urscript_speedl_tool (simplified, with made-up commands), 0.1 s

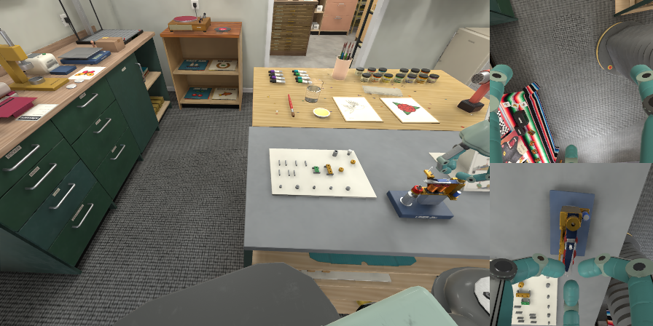R 539 405 366, -9 100 -2, -46 -6 -89, 18, tips 0 -17 133, 15 8 133, -15 8 132. L -519 167 78, 0 100 0, 95 0 31, 142, tips 0 82 147, 71 -41 147, -71 -41 147. Base. Head -18 45. Camera 565, 0 71 71, 100 0 0

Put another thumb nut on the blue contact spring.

right: speedl(in_tool([0.000, 0.007, 0.018, -0.40, 0.26, -0.88]), a=5)
right: rq_move(209)
right: set_thumb([0.000, 0.000, 0.000])
right: set_index([0.000, 0.000, 0.000])
right: set_middle([0.000, 0.000, 0.000])
left: speedl(in_tool([0.000, 0.000, 0.000, 0.00, 0.00, 0.00]), a=5)
left: rq_move(0)
left: set_thumb([0.000, 0.000, 0.000])
left: set_index([0.000, 0.000, 0.000])
left: set_middle([0.000, 0.000, 0.000])
set_base([0.000, 0.000, 0.00])
set_head([0.00, 0.00])
